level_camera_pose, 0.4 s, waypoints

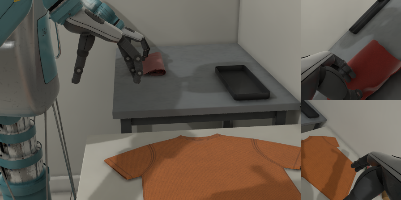R -93 256 743, 0 100 0, 100 0 7, 96, tips 15 -12 123, 21 106 124, 4 106 125. L -65 470 1583, 11 99 1, -99 11 -4, 29, tips 15 -25 124, 21 -69 125, 4 -69 125. Base. Camera 1330, -1 38 92, 100 3 0
R477564436500600500600500507096t500500500i500500500m500500500 L484618646511599501401511496029t500500500i500500500m500500500 B500500500

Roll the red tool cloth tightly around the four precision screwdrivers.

L483609648521598501402521496029m500501500 B500501500
